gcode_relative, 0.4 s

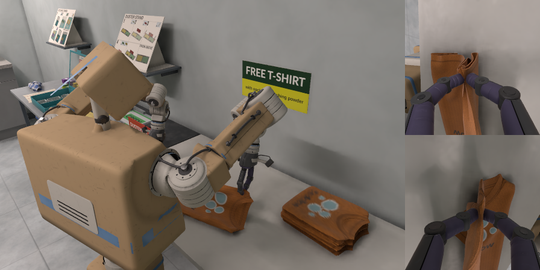R 392 -233 895, -28 0 -96, -96 -1 28, 0, tips 0 1 143, 0 18 144. L 390 198 890, -27 0 -96, 96 1 -27, 1, tips 0 -1 144, 0 -18 145. Base. Camera -443 -657 1579, 73 52 -44, 56 -83 -5

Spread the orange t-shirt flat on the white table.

T1 G91 G1 X3.3 Y-0.1 Z-3.3
T2 G91 G1 X0.8 Y0.5 Z-3.2 A0.0 B0.0 C0.0 S0.0
